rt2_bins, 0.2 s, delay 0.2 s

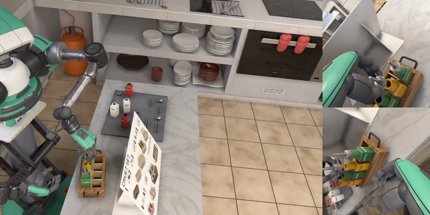R 323 -194 139, -2 100 -7, 68 -4 -74, 30, tips 15 24 125, 21 70 125, 4 69 125, -12 70 122, -28 72 109. L 422 -93 185, 0 0 -100, -100 10 0, 18, tips 15 -29 124, 24 -63 126, 6 -60 125, -10 -43 56, -22 -42 51. Base. Camera 917 -818 1232, -19 73 -66, 94 32 9

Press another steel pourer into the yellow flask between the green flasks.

0 128 128 128 128 128 128 175 128 128 128 128 128 128 128 128 128 128 128 128 128 128 128 128 128 126 127 130 128 247 128 128 128 128 128 128 128 128 128 128 128 128 128 128 128 128 128 128
